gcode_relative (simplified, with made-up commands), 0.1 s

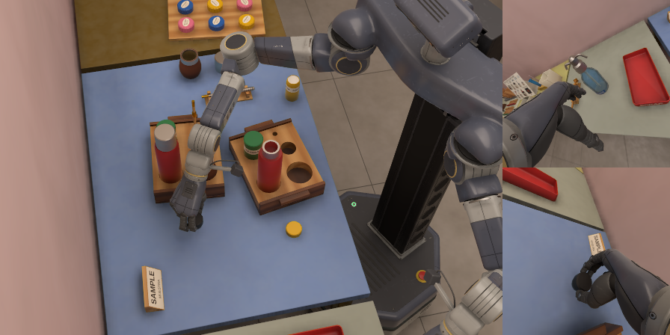R 606 -178 76, 0 0 -100, 86 50 0, 33, tips 15 20 124, 24 69 125, 6 68 125, -10 41 58, -21 41 53. L 486 461 261, 0 0 -100, -100 0 0, 96, tips 15 12 123, 21 -106 124, 4 -106 125, -13 -107 122, -28 -104 102. Base. Camera 1028 594 1657, -34 -43 -84, -80 60 1

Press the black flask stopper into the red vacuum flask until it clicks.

T1 G91 G1 X-15.5 Y-0.6 Z17.2 A0.0 B0.0 C0.0 S18.1
T1 M100 (ring) -0.9 1.6 -2.4
T1 M100 (little) -0.3 0.9 -1.7
